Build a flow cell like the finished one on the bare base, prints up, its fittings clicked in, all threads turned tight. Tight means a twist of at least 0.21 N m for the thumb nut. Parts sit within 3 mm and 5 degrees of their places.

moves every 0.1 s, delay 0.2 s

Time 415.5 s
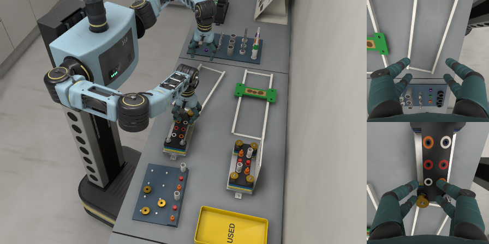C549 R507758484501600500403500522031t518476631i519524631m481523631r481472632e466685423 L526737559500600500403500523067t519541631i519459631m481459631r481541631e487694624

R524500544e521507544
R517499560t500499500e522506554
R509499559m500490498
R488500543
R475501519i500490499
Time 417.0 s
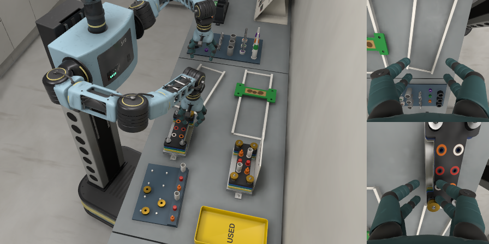C549 R513759483499600500403499522030t519477631i519523631m481528632r481476631e466686424 L526736559500600500403500523067t519541631i519459631m481459631r481541631e487694624

R488500544m500493499
R475500519i500490499
R471500483m500499500
R475499455i500498500e484492455
R480499439e478491448
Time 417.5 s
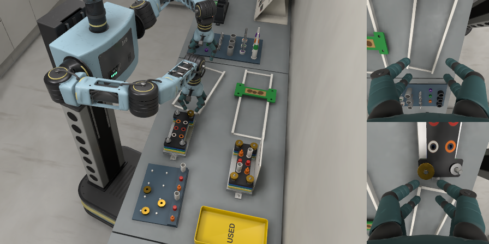C549 R512759502500600499403500522031t519477631i519524631m481523631r481476631e472688439 L526737560500600500403500523067t519541631i519459631m481459631r481541631e487694624

R487500440t501507499i500501500e478493455
R507500456e488499477
R522500482t500501500r500508499
R528500516
R523500544r500501500
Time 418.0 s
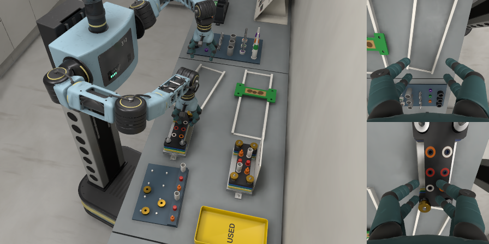C549 R509759481500600500403500523031t519477631i519524631m481523631r481475631e465685421 L525736559500600500403500523067t519541631i519459631m481459631r481541631e487694624

R517500560
R509499560e517503550
R489500544m500493499
R475500519i500490499m500498499
R470500483
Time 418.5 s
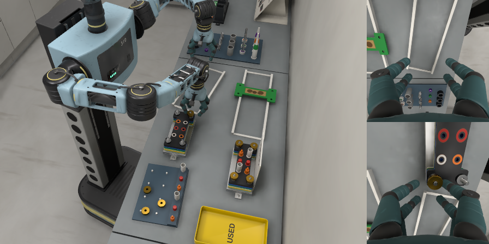C549 R516759498499600500403499522037t519477631i519530632m481525631r481477631e471688437 L526736559500600500403500523067t519541631i519459631m481459631r481541631e487694624

R474499454i500498500
R480499439
R487500440e478493455
R507499456t500504499
R522499482t500501500r500508499
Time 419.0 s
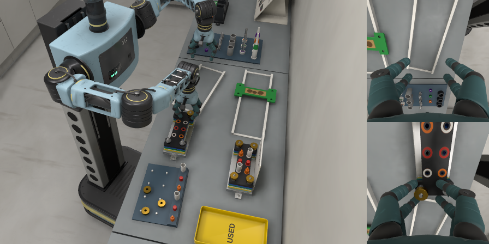C549 R508759489501600500402501522032t519475631i519523631m481523631r481470632e468686428 L526737559500600500403500523067t519541631i519459631m481459631r481541631e487694624

R528500516
R523500544r500501500
R517500560
R509499559m500490499
R489500544e508499528
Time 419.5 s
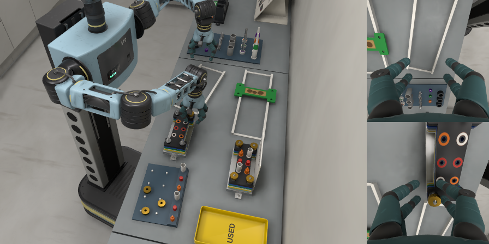C549 R515759488499600500402499522030t519477631i519523631m481532632r481477631e468686428 L526736559500600500403500523067t519541631i519459631m481459631r481541631e487694624

R475501519i500490499m500498500
R470500484i500495499
R474499455i500498500
R480499439
R487500440e478496454
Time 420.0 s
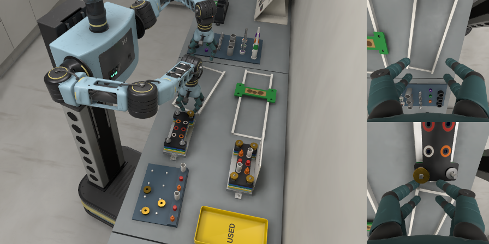C549 R510759499501600500403501522033t518473632i519523631m481524631r481477631e472686437 L526737560500600500403500523067t519541631i519459631m481459631r481541631e487694624

R507499456t500504499e488497477
R522499481r500509498
R528500516r500503499
R519500540499497500500
R502500547500491500500
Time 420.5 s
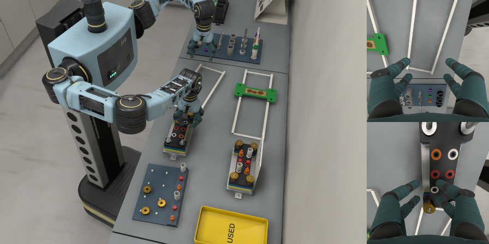C549 R511759481500600500403500523030t518477631i519523631m481524631r481476631e465685422 L525736559500600500403500523067t519541631i519459631m481459631r481541631e487693624

R492499542501485499500i500501500m500491499
R489499524500480499500m500493499
R490499509500476499500m500497499e501499503
R492499500500475499500m500499500e500497500
R494500498500478500500
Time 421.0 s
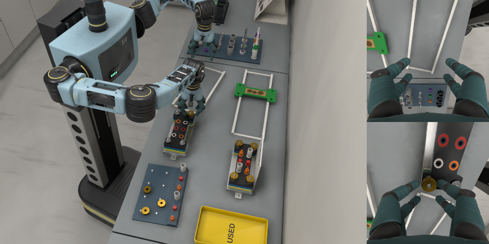C549 R512759496500600499400500505031t518477631i519524631m481524631r481476631e471687434 L526737560500600500403500523067t519541631i519459631m481459631r481541631e487694624

R496500499500486500500
hold
R499499500501498500500
hold
hold
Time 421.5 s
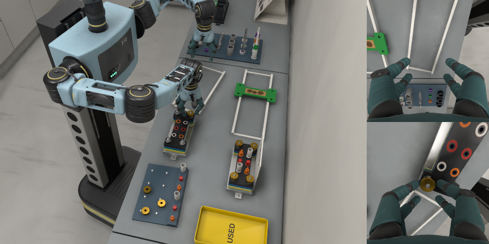C549 R511759496500600499402500481031t518477631i519524631m481523631r481476631e470686433 L526737559500600500403500523067t519541631i519459631m481459631r481541631e487694624

Rt500503500i500495500m500496500r500503500
Rt500512500i500487500m500488500r500512500
hold
Rt500502499i500494498m500495498r500504499
Rt500515492i500474486m500480488r500519489
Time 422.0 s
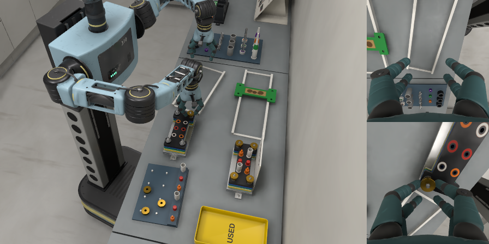C549 R511759496500600500402500481022t518481632i519520632m481517631r481483631e470687433 L526737559500600500403500523067t519541631i519459631m481459631r481541631e487694624

Rt500527484i500458471m500466475r500533476
Rt500532480i500454464m500465471r500535471
R500499500500506500500t501531482i500456466m500471477r500529477
R501499500500514500500t501533481i500453464m500469476r500531476
R502499500500521500500
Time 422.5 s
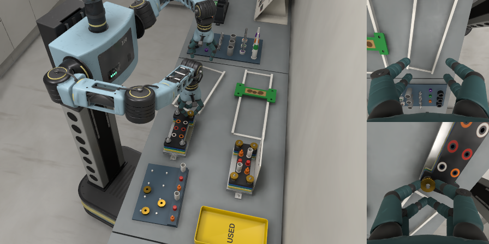C549 R511759496500600500402500481019t518483630i519518631m481504625r481495625e470687433 L526737559500600500403500523067t519541631i519459631m481459631r481541631e487694624

R502499500500523499500
R502499500499524499500
R502499499499524499500
R502499499500520500500e501498503
R501499499500515500500
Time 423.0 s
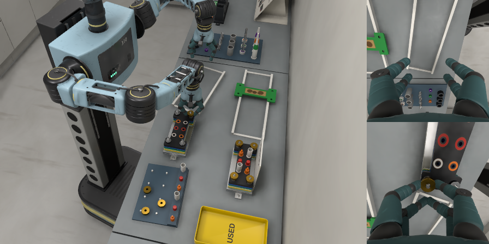C549 R512759496500600500400500509019t518483630i519518631m481503626r481494626e470687434 L526737559500600500403500523067t519541631i519459631m481459631r481541631e487694624

R500498499500511500500
R500499500500510499500
R500499500500509499500
R500499500500509499500
R500499499500509500500
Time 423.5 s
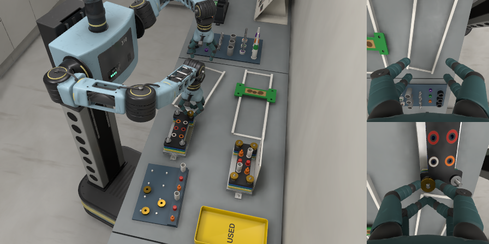C549 R513759496500600500404500528019t518483630i519518631m481503626r481494626e471687434 L526737559500600500403500523067t519541631i519459631m481459631r481541631e487693624

R500499499500509500500
R500499499500509500500
R500499499500509499500
R498499500500498500500
hold
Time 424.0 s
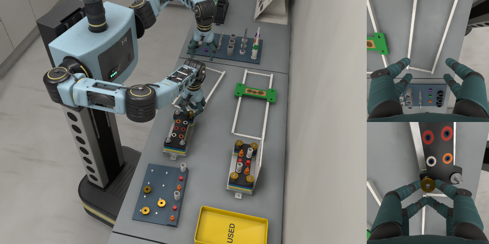C549 R514759496500600500408500539019t518483630i519518631m481503626r481494626e471687434 L526737559500600500403500523067t519541631i519459631m481459631r481541631e487693624

hold
hold
hold
R499499499500503499500
R500499499500507499500
R500499499500509500500
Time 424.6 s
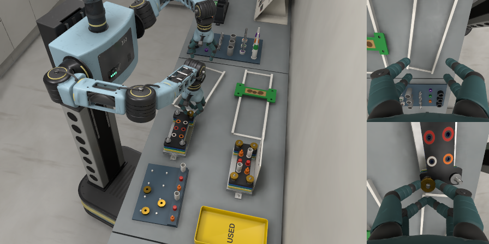C549 R513759496499600500406499535019t518483630i519518631m481503626r481494626e471687434 L526737559500600500403500523067t519541631i519459631m481459631r481541631e487693624

hold
hold
hold
hold
R499499501500502499500
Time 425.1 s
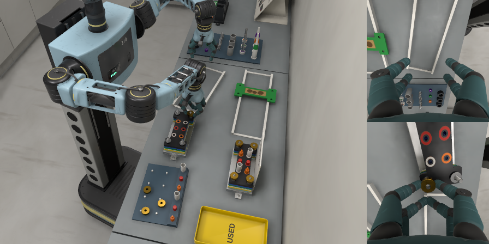C549 R514759495499600500409499542019t518483630i519518631m481503626r481494626e471687434 L526736559500600500403500523067t519541631i519459631m481459631r481541631e487693624

R500499500500507499500t500532482i499453463m500470475r500532475
R501499501500513499500
R502499501500517500500
R502499501500517500500
R502499502500512500500
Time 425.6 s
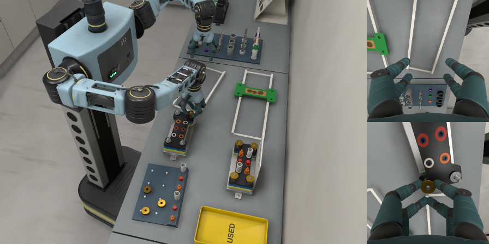C549 R514759495500600500414500550017t519484630i519517631m481503626r481494626e471687434 L526736559500600500403500523067t519541631i519459631m481459631r481541631e487693624

R501499502500507499500
R501499503
R500500501500499500500
hold
hold
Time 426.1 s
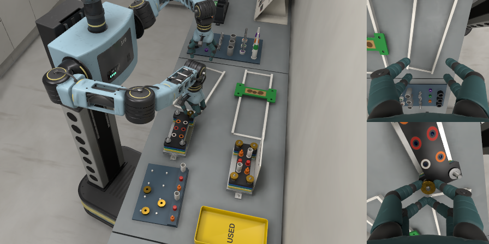C549 R514759494500600500421500561017t518484629i519517631m481503626r481494626e471687434 L526736559500600500403500523067t519541631i519459631m481459631r481541631e487693624

hold
hold
hold
R499500500500500500500t501529484i500453463
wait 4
Rt500516493i500473485m500483489r500518489
Rt500499500i500501500m500501500r500499500
Rt500498500i500502500m500503500r500497500
Rt500496500i500503500m500505500r500495500
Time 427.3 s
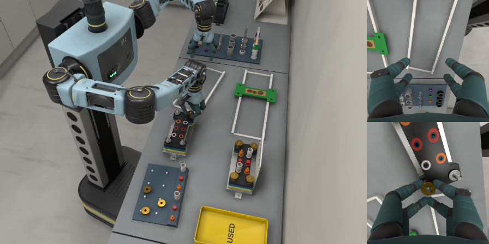C549 R513760494498600499420499560015t519485629i519516631m481504626r481494626e470688434 L526736559500600500403500523067t519541631i519459631m481459631r481541631e487693624

Rt500494501i500504500m500511502r500491502
Rt499493501i500504500m500513504r500489503
Rt499497501i500504500m500512504r500489503
Ri500502500m500509503
Rt500500501i500500499r500495502
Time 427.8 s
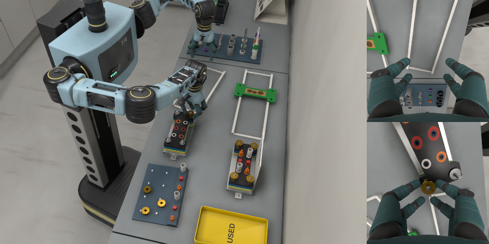C549 R514760494499600499420499560028t519478630i519522631m481514628r481485628e471688434 L526737559500600500403500523067t519541631i519459631m481459631r481541631e487693624

Ri500499500
hold
hold
R499498504501489499500m500501500
R499496508501477498500
R497496508501467498500
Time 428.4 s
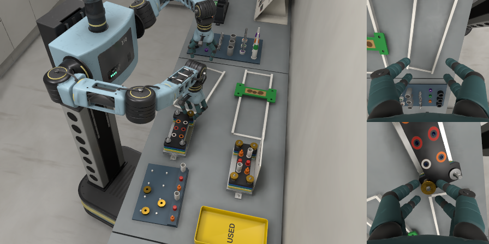C549 R514760494499600499420499560031t519477631i519524631m481523631r481476631e470688434 L526737559500600500403500523067t519541631i519459631m481459631r481541631e487693624

R495498505500466499500
R495499502500476499500
R497499500500487500500
R498499500
hold
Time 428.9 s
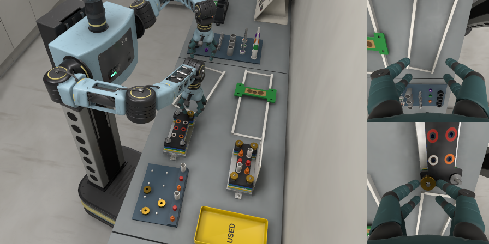C549 R513759496500600500403500526030t519477631i519523631m481523631r481476631e471688434 L526737559500600500403500523067t519541631i519459631m481459631r481541631e487693624

hold
hold
Rt500507500i500494500m500494500r500506500
Rt500512500i500488500m500488500r500512500
Rt500508500
Rt500509496i500485494m500488495r500513495
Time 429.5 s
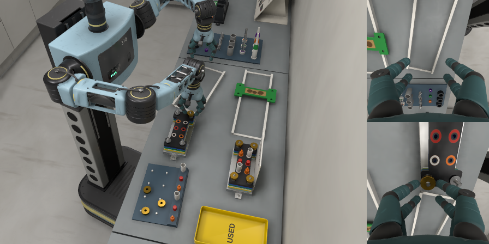C549 R513759497500600500402500522028t519478631i519522631m481522631r481477631e471688434 L526737559500600500403500523067t519541631i519459631m481459631r481541631e487693624

Rt500521488i500467481m500474484r500527483
Rt500532479i500454464m500464470r500537469
R499499499500501499500t500532480m500469475r500531474
R500499499500508499500t500531481m500471476r500529476
R501499499500515499500m500471477e501496503
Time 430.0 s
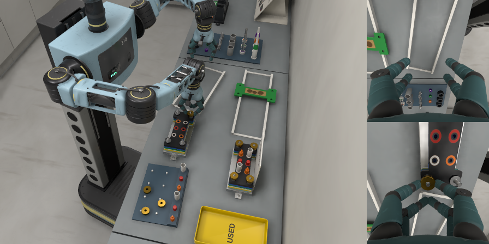C549 R513759497500600500402500522019t519483630i519518631m481505626r481495626e471688434 L526737559500600500403500523067t519541631i519459631m481459631r481541631e487693624

R502499498500521500500
R503498498500523500500
R503499498500525500500
R503499498500524499500
R497499499500497500500
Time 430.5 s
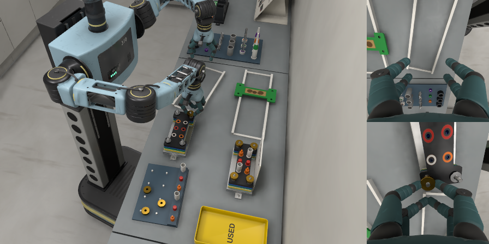C549 R514759496500600500408500540019t517483630i519519631m481505626r481496626e471687434 L526736559500600500403500523067t519541631i519459631m481459631r481541631e487693624

Rt501529483i500457467
hold
hold
hold
hold
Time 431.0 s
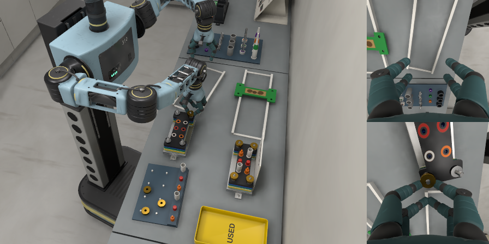C549 R515759497500600501411499545015t518485629i519516630m481505626r481496626e471688435 L526737560500600500403500523067t519541631i519459631m481459631r481541631e487693624

R498499499500500500500
hold
hold
R497499498
R498499499500500500500
hold
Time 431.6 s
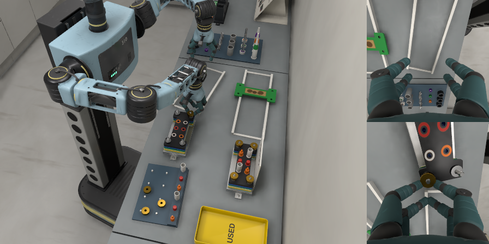C549 R515759498500600502411499545015t519485629i519516630m481505626r481496626e471689435 L526737559500600500403500523067t519541631i519459631m481459631r481541631e487693624

R498499499m500472477r500528476
Rm500473477r500527476
Rt500527485i500459470m500474478r500526478
Rt500513494i500478489m500488491r500512491
Rt500499500i500501500m500504500r500496500
Rt500498500i500503500m500506501r500494501
Rt500496500i500504500m500508501r500492501
Ri500503500m500505501r500495501
hold
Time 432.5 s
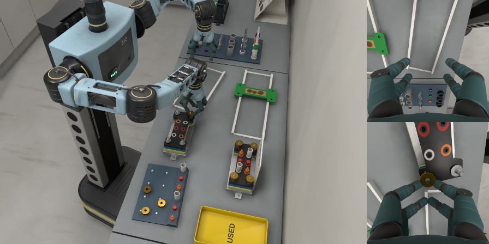C549 R515759498500600502411499545019t519483629i519518630m481508625r481492626e471689435 L526737559500600500403500523067t519541631i519459631m481459631r481541631e487693624

Rm500503501r500497501
Rt500499501i500502500m500507503r500492503
Rt500498502i500502501m500509504r500491504
Rt500498501i500502501m500508503r500492503
Rt500498501i500502501m500505502r500495502
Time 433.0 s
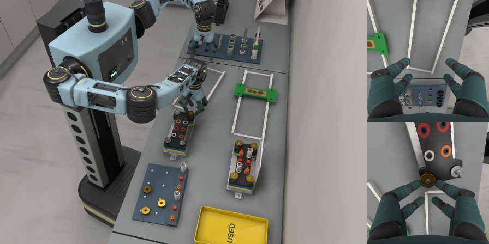C549 R515759497500600502411499545025t518479630i519521630m481517628r481483628e471689435 L526737559500600500403500523067t519541631i519459631m481459631r481541631e487693624

Rm500503501r500497501
R498499499499497500500m500502501r500498501
R494499495498486500500
R490498491498475500500
R489498492498467500500
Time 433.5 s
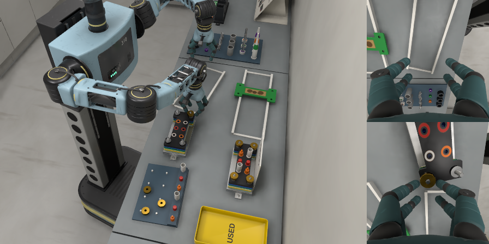C549 R515759497500600501410499543030t518477631i519523631m481523631r481477631e471689435 L526737559500600500403500523067t519541631i519459631m481459631r481541631e487693624

R490499495499467500500
R494499499499477500500
R496500500500488500500
hold
hold
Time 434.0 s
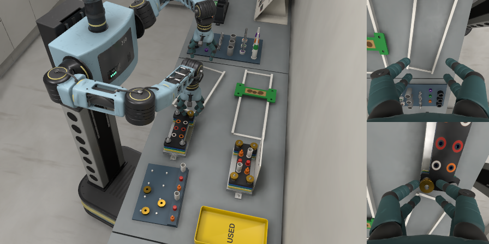C549 R512759495500600499400500505030t518477631i519523631m481524631r481476631e470688433 L526736559500600500403500523067t519541631i519459631m481459631r481541631e487693624

R499499499
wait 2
Rt500501500i500499500m500499500r500501500
Rt500512500i500488500m500488500r500512500
hold
Rt500501499i500499499m500499499r500501499
